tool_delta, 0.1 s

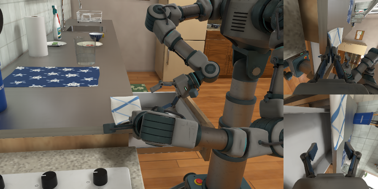R 73 366 836, -86 50 -12, -49 -87 -6, 80. L -11 361 657, -25 41 88, -7 -91 41, 2. Base. Camera 1290, 1 38 92, 100 -4 0

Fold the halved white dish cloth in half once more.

R500500500 L500506499506500501498 B500500500
